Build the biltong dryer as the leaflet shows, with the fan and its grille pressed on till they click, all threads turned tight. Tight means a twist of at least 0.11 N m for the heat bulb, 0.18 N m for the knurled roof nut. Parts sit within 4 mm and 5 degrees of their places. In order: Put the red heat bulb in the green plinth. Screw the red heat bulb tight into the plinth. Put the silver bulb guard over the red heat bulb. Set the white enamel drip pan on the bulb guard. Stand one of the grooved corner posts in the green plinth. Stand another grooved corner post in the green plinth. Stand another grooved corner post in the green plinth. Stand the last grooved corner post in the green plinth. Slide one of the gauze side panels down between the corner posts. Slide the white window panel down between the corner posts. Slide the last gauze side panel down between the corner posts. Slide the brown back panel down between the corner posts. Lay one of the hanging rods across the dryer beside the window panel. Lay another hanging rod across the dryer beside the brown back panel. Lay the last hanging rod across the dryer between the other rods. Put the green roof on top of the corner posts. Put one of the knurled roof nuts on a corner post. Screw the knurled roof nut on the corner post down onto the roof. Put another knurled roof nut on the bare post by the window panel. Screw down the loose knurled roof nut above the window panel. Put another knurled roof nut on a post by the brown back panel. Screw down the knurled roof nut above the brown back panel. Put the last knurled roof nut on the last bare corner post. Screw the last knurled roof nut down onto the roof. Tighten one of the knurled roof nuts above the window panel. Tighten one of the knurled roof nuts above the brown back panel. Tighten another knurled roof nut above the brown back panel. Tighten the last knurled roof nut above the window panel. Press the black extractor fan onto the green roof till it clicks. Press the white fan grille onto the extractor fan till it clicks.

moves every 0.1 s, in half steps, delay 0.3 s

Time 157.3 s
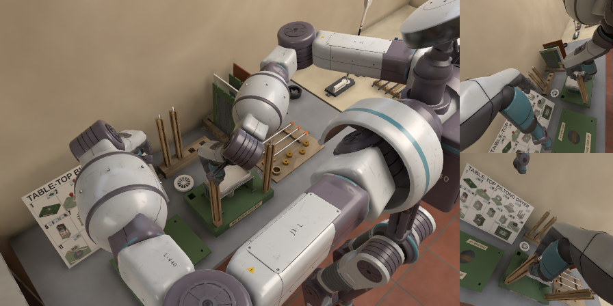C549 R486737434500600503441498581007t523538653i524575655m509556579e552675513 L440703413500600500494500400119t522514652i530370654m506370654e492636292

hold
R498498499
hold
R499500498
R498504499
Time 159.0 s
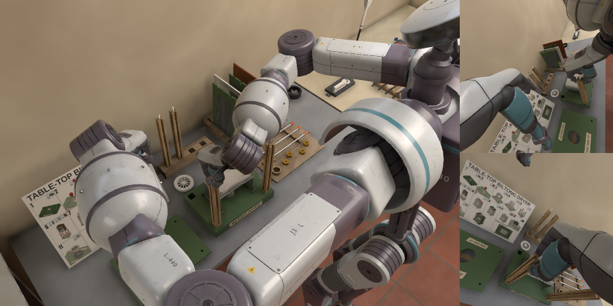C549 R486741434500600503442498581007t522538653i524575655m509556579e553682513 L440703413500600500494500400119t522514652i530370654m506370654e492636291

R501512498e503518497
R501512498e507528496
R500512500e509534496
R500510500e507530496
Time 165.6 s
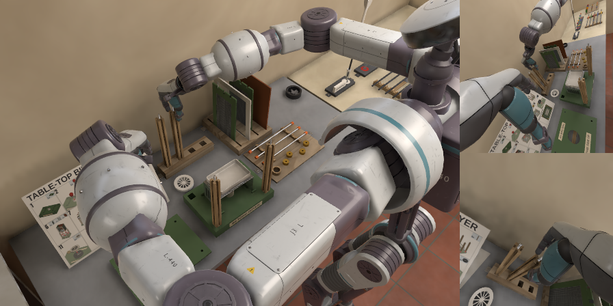C549 R447745514501600500434500575026t522526653i522590655m509554593e572676537 L440703413500600500494500400119t522514652i530370654m506370654e492636292

Rt499504500i500496500
Rt500506500i501495500
Ri501495500
Rt500505500i500495500
Rt500505500i500495500
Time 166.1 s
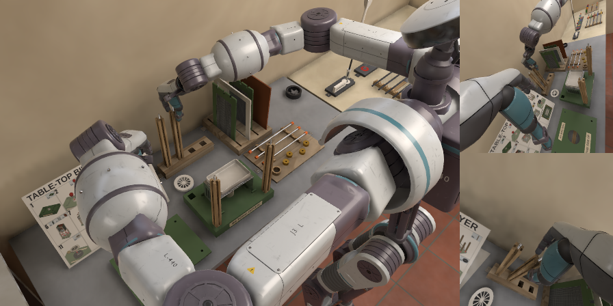C549 R447745514500600500434500575025t521526653i522590655m509554593e572676537 L440703413500600500494500400119t522514652i530370654m506370654e492636291

Ri500495500
Rt500504500i501495500
Rt500505500i501495500
Rt500505500i501495500
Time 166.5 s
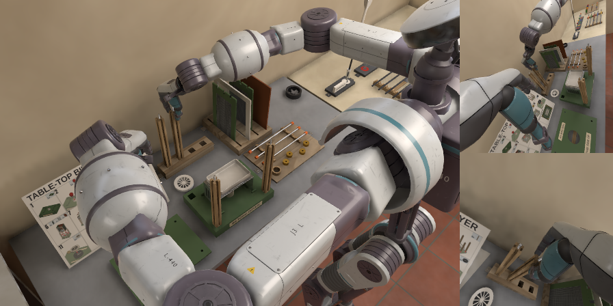C549 R447745514500600500434500575015t522533653i523583655m509554593e572676537 L440703413500600500494500400119t522514652i530370654m506370654e492636291

Rt500501500i500499500
Rt501508498i501492498m500500498
Rt501515495i502485495m500499496
Rt502520493i503481493
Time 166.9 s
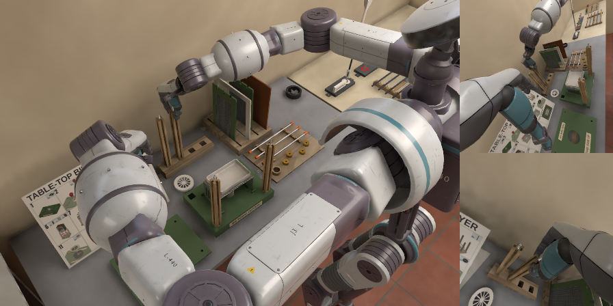C549 R447745514500600500434500575009t522537654i524578655m509554593e572676537 L440703413500600500494500400119t522514652i530370654m506370654e492636291

Rm500500496
Rt502520494i503481494m500500496
Rm500500496
Rt501514496i502486496m500500496
Rt501508498i501491498m500500496
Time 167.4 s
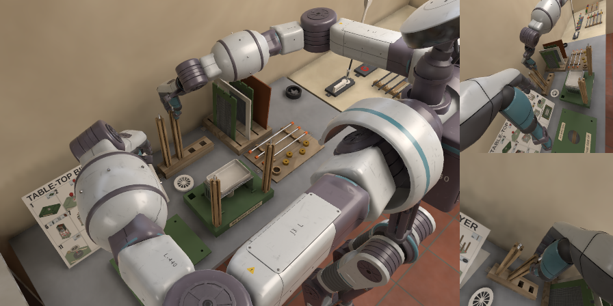C549 R447745514500600500434500575006t521539653i524576654m509554588e572676537 L440703413500600500494500400119t522514652i530370654m506370654e492636291

Rm500500496
R500498500m500500496
R500494500m500501497
R500488500
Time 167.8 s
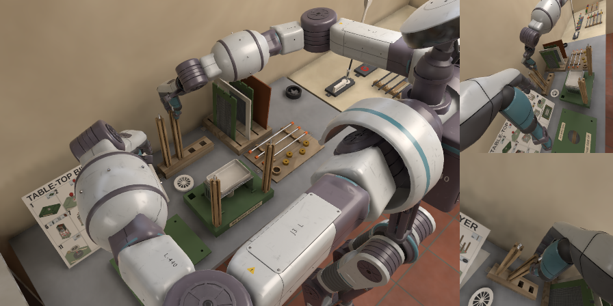C549 R447745514500600500434500575007t521539653i523577655m509554583e572676537 L440703413500600500494500400119t522514652i530370654m506370654e492636291

R500482500
R502476501
R504468499
R506464500t502512497i502489497m500501500
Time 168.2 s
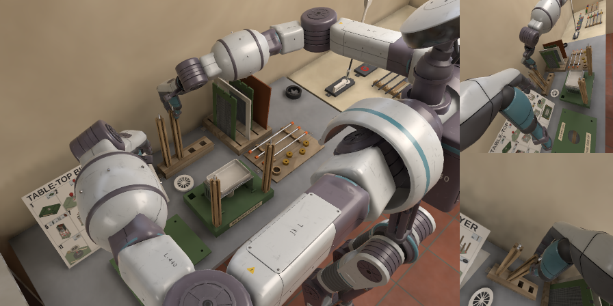C549 R447744514500600500434500575007t521538653i523577655m509555579e572676537 L440703413500600500494500400119t522514652i530370654m506370654e492636291

R511462499t502514496i502487496e508476510
R519464497t502516496i502485495e512474516
R531466494500502500500t502517495i502483494
R546470491t502519495i503482494
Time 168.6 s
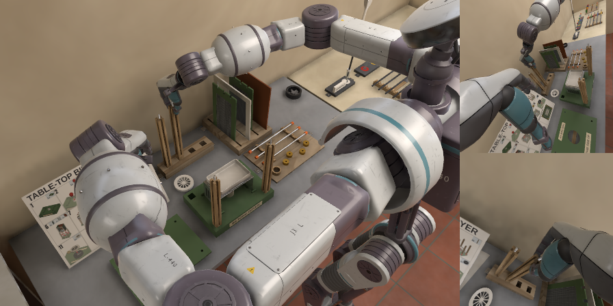C549 R447738514500600500434500575008t521538653i523577655m509555579e573673538 L440703413500600500494500400119t522514652i530370654m506370654e492636291

R561474487500502500500t503520494i503481494
R576478487501504498500
R588484481499504498500e549488535
R596484480499504498500e554488537
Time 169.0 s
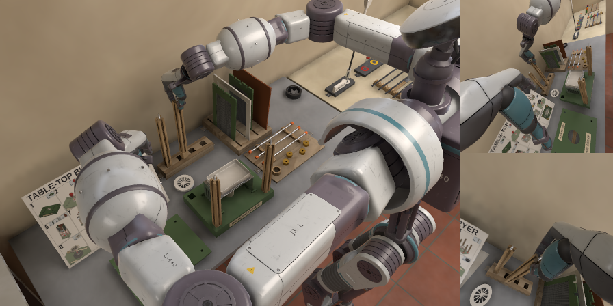C549 R453731512500600500434500575007t521539653i524576655m509556579e576669542 L440703413500600500494500400119t522514652i530370654m506370654e492636292

R603484479499506498500e558490538
R607486478501506498500e557494536
R605488478501506498500e556496531
R599490478e553496526
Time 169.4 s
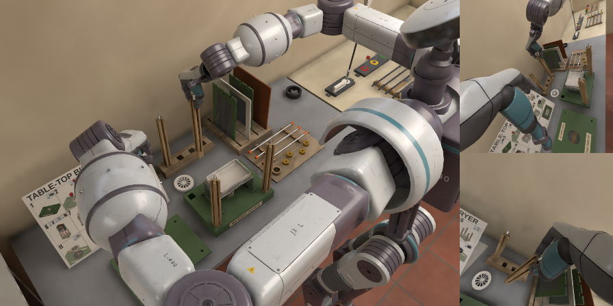C549 R470727509499600500436499577007t521539653i524576655m509556579e587667549 L440703413500600500494500400119t522514652i530370654m506370654e492636291

R588494481499504498500e546498522
R576502485499504496500e539502518
R561506487499504496500e529504514
R546510489e523504508
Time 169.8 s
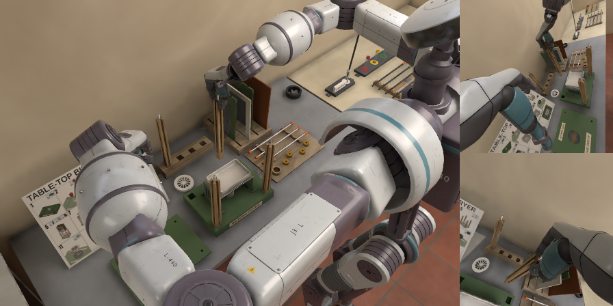C549 R491724505499600501439499579007t521539653i524576655m509556579e598666556 L440703413500600500494501400119t522514652i530370654m506370654e492636291

R531516494499502498500e515508506
R519520497
R511518497
R505514497
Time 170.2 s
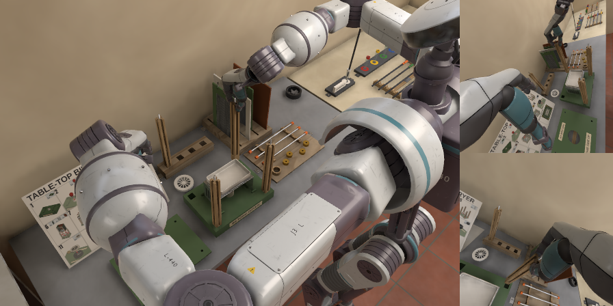C549 R504725502500600500441500580007t521539653i524576655m509556579e605667559 L440703413500600500494500400119t522514652i530370654m506370654e492636291

R500510500
R500508500
hold
hold
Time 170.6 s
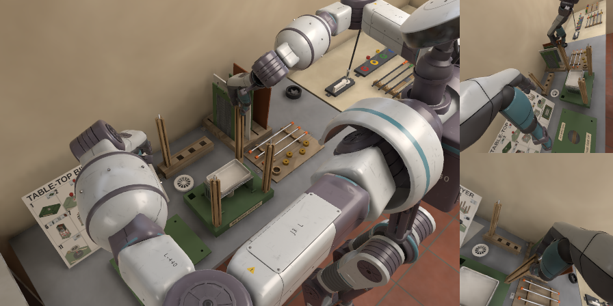C549 R507729502500600500441500581007t521539653i524576655m509556579e607669560 L440703413500600500494500400119t522514652i530370654m506370654e492636291

hold
hold
hold
hold
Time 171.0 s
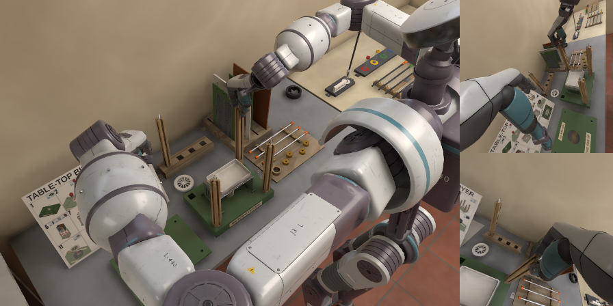C549 R507730501500600500441500581007t521539653i524576655m509556579e607670559 L440703413500600500494500400119t522514652i530370654m506370654e492636291

R502502501502500501500
R501506502
R501510502
R503512503499500502500
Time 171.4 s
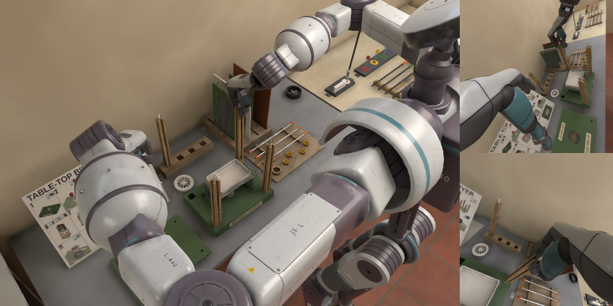C549 R507730502500600500441500581007t521539653i524576655m509556579e607670559 L440703413500600500494500400119t522514652i530370654m506370654e492636291

R503512503
R503512503
R501512502502500501500
R499510502
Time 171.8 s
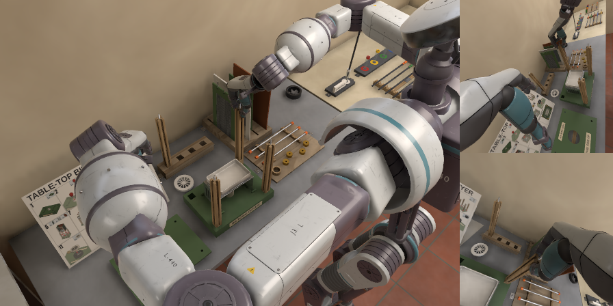C549 R507732502500600501441499581007t521539653i524576655m509556579e607671560 L440703413500600500494500400119t522514652i530370654m506370654e492636291

hold
R500500500
hold
hold
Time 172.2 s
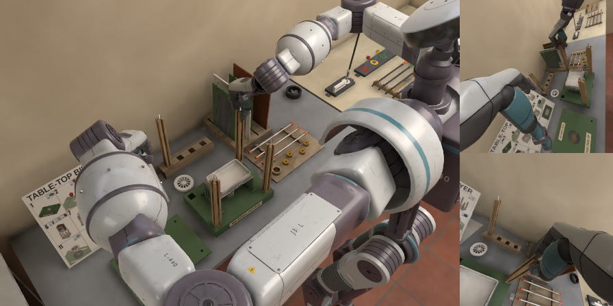C549 R508734503499600501441498581007t521539653i524576655m509556579e608672560 L440703413500600500494500400119t522514652i530370654m506370654e492636291

hold
hold
R501502498
hold
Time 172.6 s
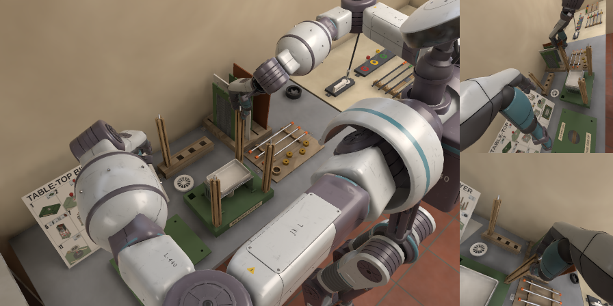C549 R508734503499600501441498581007t521539653i524576655m509556579e608673560 L440703413500600500494500400119t522514652i530370654m506370654e492636291

R501504498
R501506498
R501508498
R501508498e498500499
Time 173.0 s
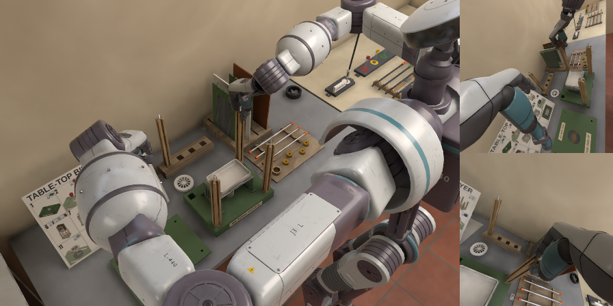C549 R508735502499600501441499581007t521539653i524576655m509556579e608673560 L440703413500600500494500400119t522514652i530370654m506370654e492636291

R501510498e498498499
R501514498
R500500500
hold
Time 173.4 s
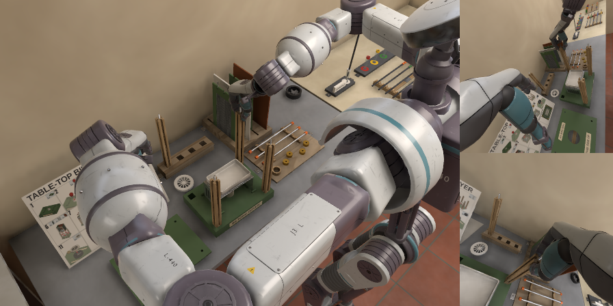C549 R508736502499600501441498581007t521539653i524576655m509556579e608673559 L440703413500600500494500400119t522514652i530370654m506370654e492636291

hold
hold
hold
hold
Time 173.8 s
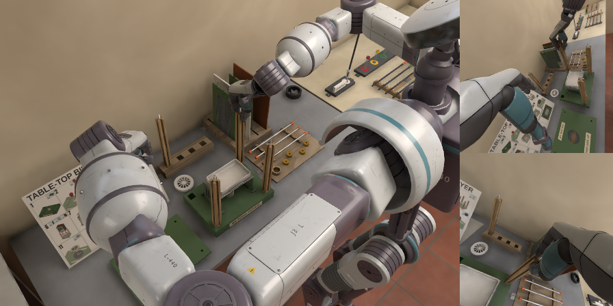C549 R508736502499600501441499581007t522539653i524577655m509556579e608673559 L440703413500600500494500400119t522514652i530370654m506370654e492636292

R502498501
R500496500
R499492502
R497490503
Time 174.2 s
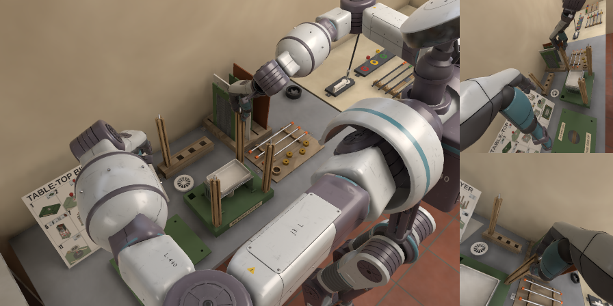C549 R508736502499600501441499581007t522539653i524577655m509556579e608673559 L440703413500600500494500400119t522514652i530370654m506370654e492636291

R497490503
R497494503
hold
R499500504
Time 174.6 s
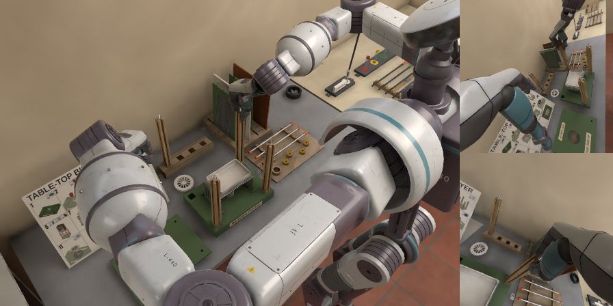C549 R508734502499600501441498581007t522539653i524577655m509556579e608672560 L440703413500600500494500400119t522514652i530370654m506370654e492636291

R499504502
R499506502
hold
hold
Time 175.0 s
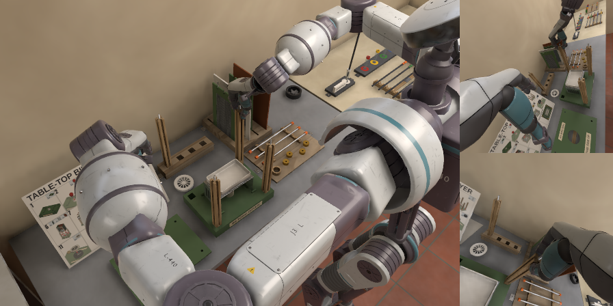C549 R507734503499600501441498581007t522539653i524577655m509556579e608672560 L440703413500600500494500400119t522514652i530370654m506370654e492636291

hold
hold
hold
hold
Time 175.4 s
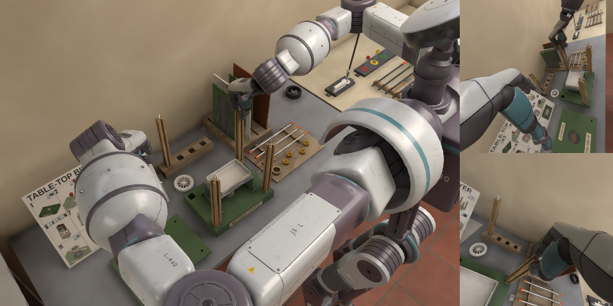C549 R507735503499600501441498581007t522539653i524577655m509556579e608672560 L440703413500600500494500400119t522514652i530370654m506370654e492636291

R501502498
R501504498
R501506498
R498508499
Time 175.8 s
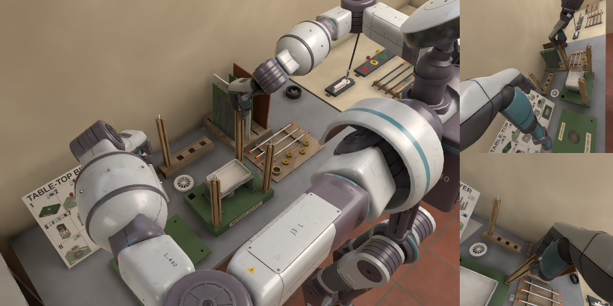C549 R507735503499600501441498581007t522539653i524577655m509556579e608672560 L440703413500600500494500400119t522514652i530370654m506370654e492636291

R498510499t504519494i503480493
R500510500
R500510500
R500512500
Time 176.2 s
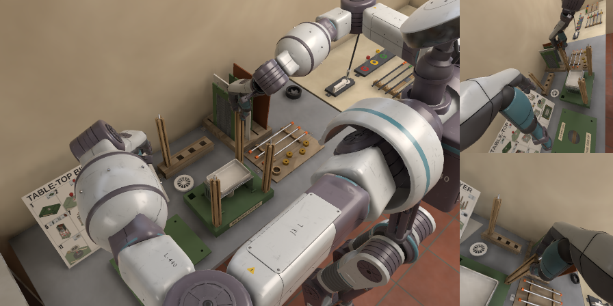C549 R507736503499600501441499581007t522539653i524577655m509556579e608673559 L440703413500600500494500400119t522514652i530370654m506370654e492636291

R501512498
R501512498
R500512500
R500512500
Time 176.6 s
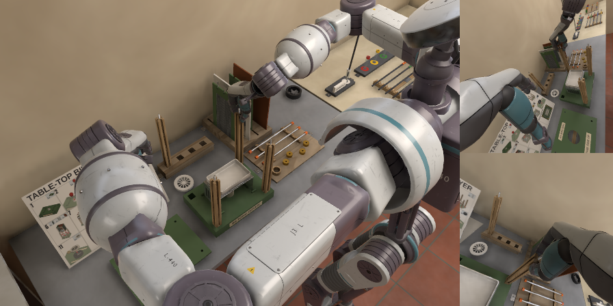C549 R507738503499600501441499581007t522539653i524576655m509556579e608675559 L440703413500600500494500400119t522514652i530370654m506370654e492636291

R500512500
R500512500
R500514500e500500500
R499512502
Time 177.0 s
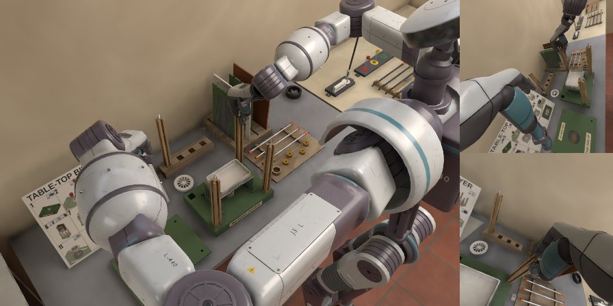C549 R507740503499600501441499581007t522539653i524576655m509556579e608676559 L440703413500600500494500400119t522514652i530370654m506370654e492636291

R499510502
R502512501
R500512500
R500508500
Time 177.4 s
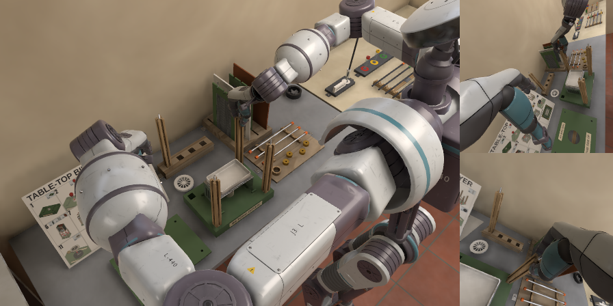C549 R507743503499600501441498581007t522539653i524576655m509556579e608677559 L440703413500600500494500400119t522514652i530370654m506370654e492636291

R500508500
hold
R500500500
hold
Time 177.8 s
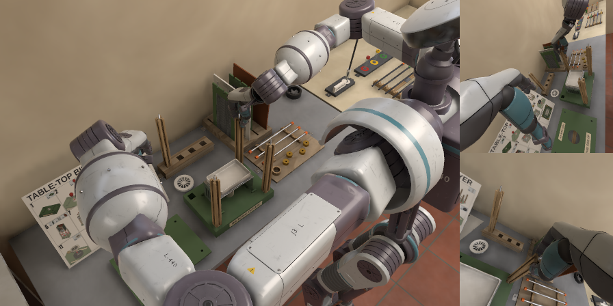C549 R507744503499600501441498581007t522539653i524576655m509556579e608678559 L440703413500600500494500400119t522514652i530370654m506370654e492636291

hold
hold
hold
hold
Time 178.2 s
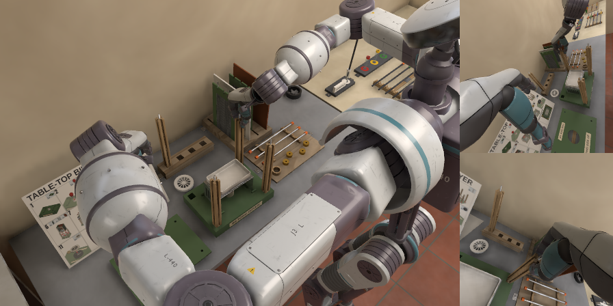C549 R507744502499600501441499581007t522539653i524576655m509556579e608678559 L440703413500600500494500400119t522514652i530370654m506370654e492636292

Rt502513497i502486496
Rt501504499i501496499
Rt500499500i500501500
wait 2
Rt501500500i500501500
Rt500497500i499503500
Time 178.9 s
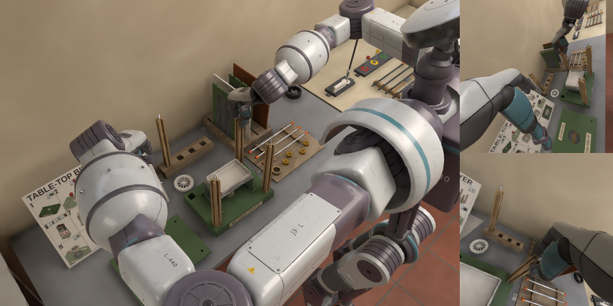C549 R507744503499600501441499581009t522537653i524578655m509556579e608678559 L440703413500600500494500400119t522514652i530370654m506370654e492636291

Rt500493500i499508500m500500502
Rt500489500i499510500m500498509
Rt500491500i499509500m500499507
Rt500495500m499500508
Rm499500506
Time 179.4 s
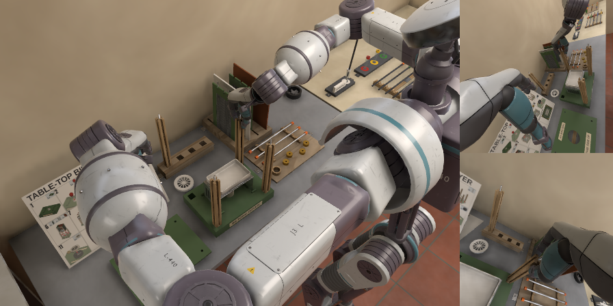C549 R507744503499600501441499581017t522533653i523584655m509556580e608678559 L440703413500600500494500400119t522514652i530370654m506370654e492636291

Rm500500503
Rm500500503
R500498500m500500502
R500484500
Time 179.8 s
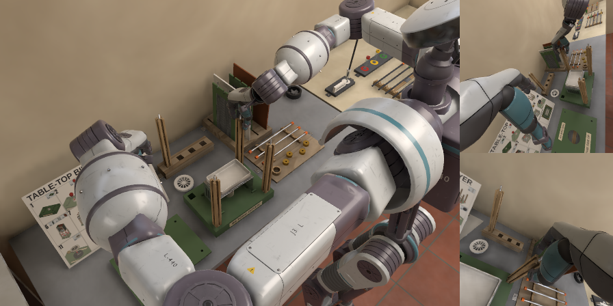C549 R507744503499600501441498581026t521526653i522591655m508554590e608678559 L440703413500600500494500400119t522514652i530370654m506370654e492636291

R499466502
R499442502
R500430500e497460505
R498428499e495456505
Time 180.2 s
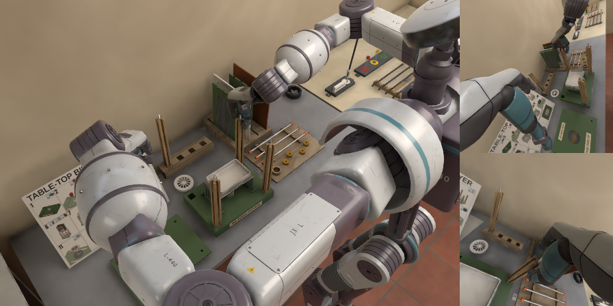C549 R507742503499600501441498581027t521526653i522591655m508554592e608677559 L440703413500600500494500400119t522514652i530370654m506370654e492636291

R492440500e492464500
R477466500e483480495
R456488501
R427504502498498499500
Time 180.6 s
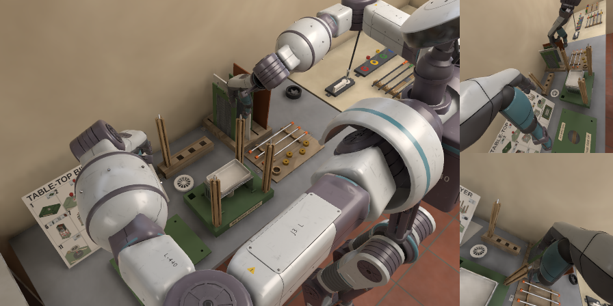C549 R507729503499600501441498581027t521526653i522591655m508554592e608670560 L440703413500600500494500400119t522514652i530370654m506370654e492636291

R400504503500496500500
R379506504500494500500e423498461
R369510503500494500500e417496454
R363510502e415498447
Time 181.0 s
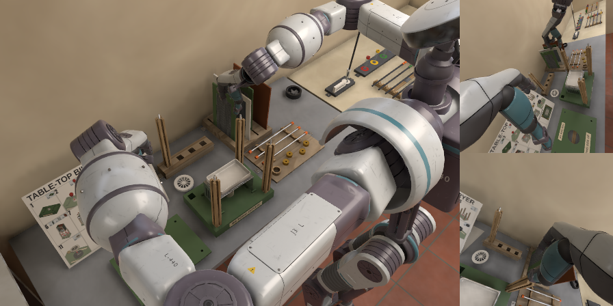C549 R496726503499600501440499580027t521526653i522591655m508554592e602668558 L440703413500600500494500400119t522514652i530370654m506370654e492636292

R361508501499496502500e414502440
R361508503499494502500e415504437
R367508504501494504500e418504433
R379508504501494504500e426504435
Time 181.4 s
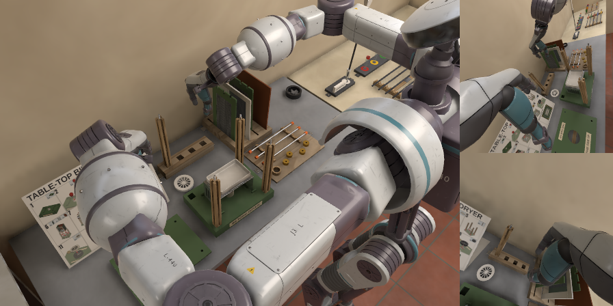C549 R470728503501600500438501578027t521526653i522591655m508554592e585668548 L440703413500600500494500400119t522514652i530370654m506370654e492636291

R398506502e437504440
R425504501
R452502502501498504500
R477500502
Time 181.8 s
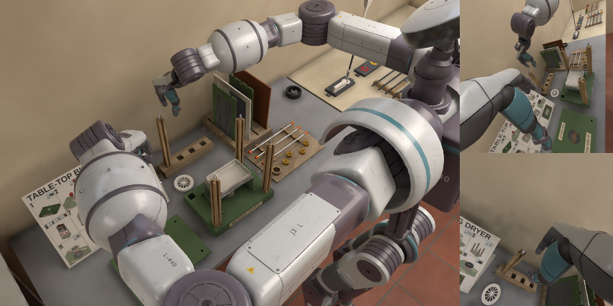C549 R444729504501600500435501576027t521526653i522591655m508554592e568668535 L440703413500600500494500400119t522514652i530370654m506370654e492636291

hold
hold
hold
hold
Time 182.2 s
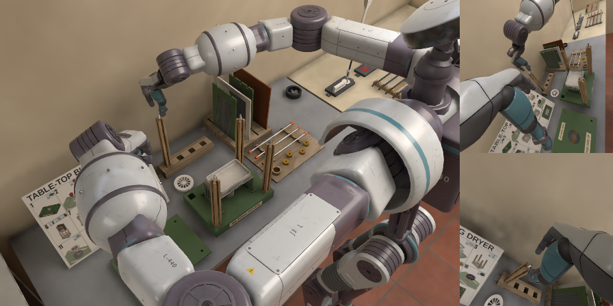C549 R435730504500600500434500575027t521526653i522591655m508554592e561669527 L440703413500600500494500400119t522514652i530370654m506370654e492636291

R500504500
R500518500
R500534500501498498500
R500554500
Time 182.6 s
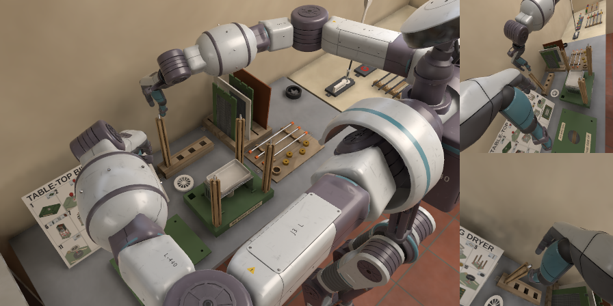C549 R435730504500600500434500575027t521526653i522591655m508554592e562669527 L440703413500600500494500400119t522514652i530370654m506370654e492636291

R500562500e500528494
R501558498e502524494
R501540498
R500520500
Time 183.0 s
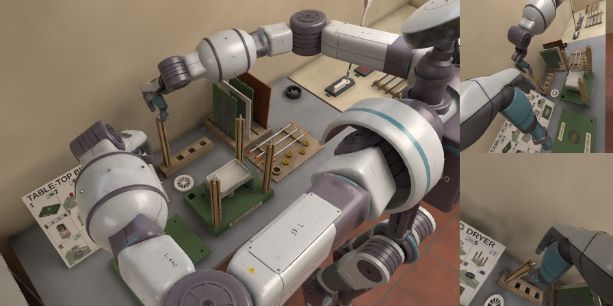C549 R435737504501600500433500575027t521526653i522591655m508554592e561672527 L440703413500600500494500400119t522514652i530370654m506370654e492636291

hold
hold
hold
Rt500504500i501495500
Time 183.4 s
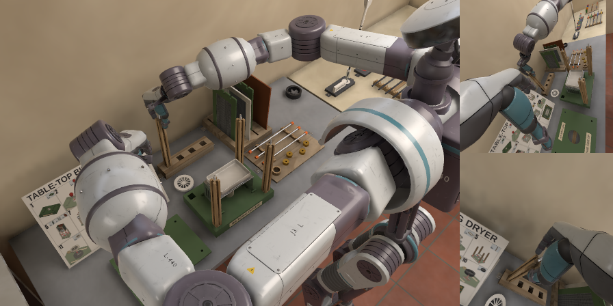C549 R436745504501600500433500575027t521526653i522591655m508554592e561676525 L440703413500600500494500400119t522514652i530370654m506370654e492636291

Rt500505500i501493500
Rt500505500
Rt500504500i500494500
Rt499504500i500494500
Rt500504500i501494500
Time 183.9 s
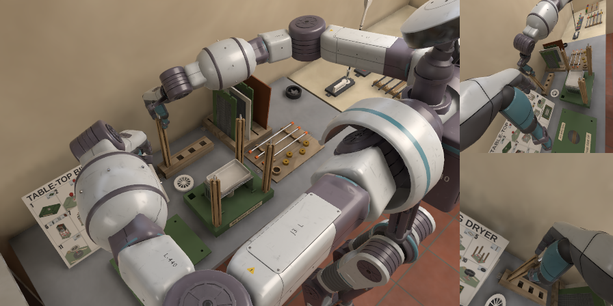C549 R436745504500600500433500575022t522529653i523587655m508554592e561677525 L440703413500600500494500400119t522514652i530370654m506370654e492636291

Rt500504500i501493500
Rt500505500i501494500
Rt500505500i500494500
Rt500504499i500495499
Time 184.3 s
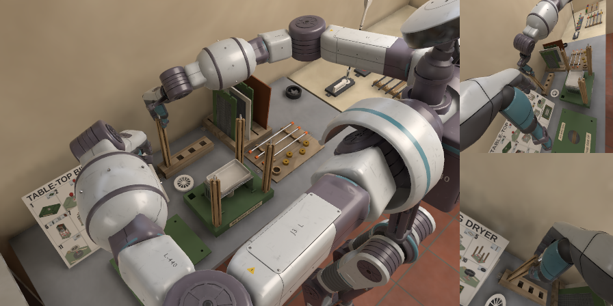C549 R436745504500600500433500575013t521533653i523580655m508554592e561677525 L440703413500600500494500400119t522514652i530370654m506370654e492636291

Rt501511497i502488496m500500497
Rt502518494i503481493m500499496
Rt502520494i503481493
Rt502521494i503480493m500500496
